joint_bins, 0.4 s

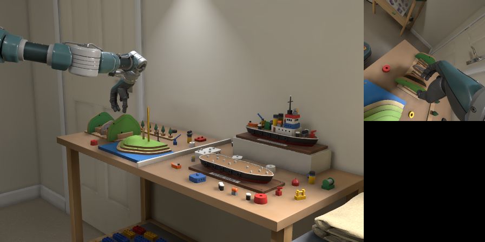R joints 74 49 -78 66 113 -70 -74, 612 -244 936, 4 -3 -100, 14 99 -2, 34, tips 15 22 125, 23 71 125, 6 71 125, -10 41 66, -21 39 60. Torso joints 728. Base. Camera -659 -1551 1279, 77 60 -21, 61 -79 0

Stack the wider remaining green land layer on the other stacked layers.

127 127 129 126 129 129 131 91 128 128 128 128 128 128 128 128 128 128 128 128 128 128 128 128 128 128 128
